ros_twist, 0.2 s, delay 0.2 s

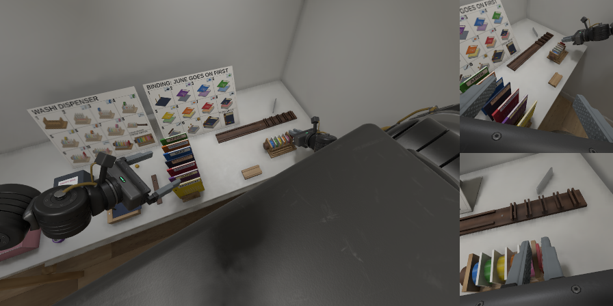R 407 -566 891, 79 -13 -60, -17 -99 0, 16. L 378 26 1159, 29 -80 -53, -95 -30 -6, 110. Base. Camera 107 -34 1607, 43 -25 -87, -50 -87 0

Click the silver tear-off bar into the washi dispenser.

right_twist: {linear: {x: 0.206, y: -0.070, z: 0.023}, angular: {x: 0.00, y: 0.08, z: -0.58}}
right_gripper: {position: 0.034}
left_twist: {linear: {x: 0.000, y: 0.000, z: 0.000}, angular: {x: 0.00, y: 0.00, z: 0.00}}
left_gripper: {position: 0.110}
cmd_vel: {linear: {x: 0.000, y: 0.000}, angular: {z: 0.00}}
